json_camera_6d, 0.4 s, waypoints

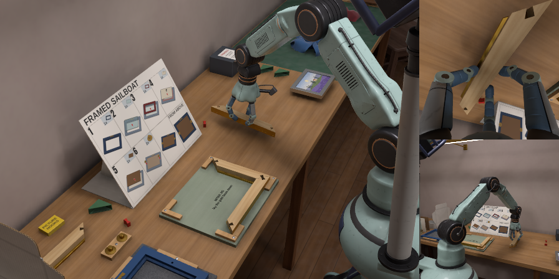R 119 -76 1740, -3 79 62, -55 50 -67, 40, tips 0 -30 147, 24 14 146, -23 14 145. Base. Camera 1021, 0 -81 -59
{"arm": {"position": [0.119, -0.076, 1.740], "rotation": [0.836, 0.360, -0.414, -0.548, 0.502, -0.670], "gripper": 0.040, "thumb": [0.000, -0.030, 0.147], "index": [0.024, 0.014, 0.146], "middle": [-0.023, 0.014, 0.145]}, "base": [0.000, 0.000, 0.000]}

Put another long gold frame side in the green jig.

{"arm": {"position": [0.075, -0.062, 1.644], "rotation": [0.518, 0.714, -0.472, -0.825, 0.271, -0.496], "gripper": 0.026, "thumb": [0.000, -0.023, 0.145], "index": [0.022, 0.010, 0.145], "middle": [-0.023, 0.009, 0.145]}, "base": [0.000, 0.000, 0.000]}
